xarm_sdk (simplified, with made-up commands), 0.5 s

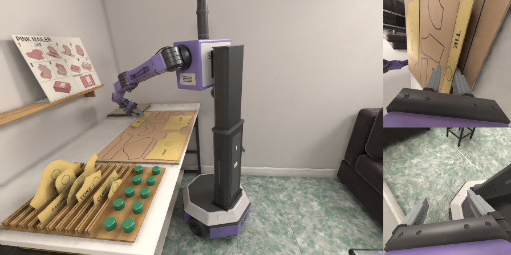R -78 -293 466, -65 14 -75, -1 98 19, 94. L 491 196 840, -61 -36 -70, 61 36 -71, 31. Base. Camera -599 924 1286, 59 -70 -41, -78 -62 -7
right.set_servo_cartesian([-78.4, -293.1, 465.8, 165.5, -39.3, -169.9])
right.set_gripper_position(850)
left.set_servo_cartesian([491.0, 196.2, 840.5, -134.7, -0.2, 120.3])
left.set_gripper_position(278)
base.move(0.0, 0.0, 0.0)

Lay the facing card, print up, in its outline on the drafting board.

right.set_servo_cartesian([-78.5, -292.9, 465.9, 165.5, -39.3, -169.9])
left.set_servo_cartesian([500.9, 202.4, 841.4, -134.7, -0.2, 120.3])
base.move(0.1, 0.0, 0.0)
